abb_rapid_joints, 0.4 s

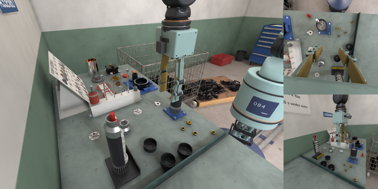R joints 30 33 102 0 47 -4, 676 -378 210, -2 1 -100, 43 90 0, 74. Torso joints 144. Base. Camera 1116 -163 508, -64 -53 -55, -63 78 -1
MoveAbsJ [30.2,32.6,101.8,-0.4,46.7,-4.4], vmax, fine, tool0;
g_MoveTo 74.0;
Set_torso [143.9];
Set_base [0.0,0.0,0.0];

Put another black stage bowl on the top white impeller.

MoveAbsJ [27.1,39.8,95.9,0.2,44.1,2.9], vmax, fine, tool0;
Set_base [-0.1,0.1,0.0];
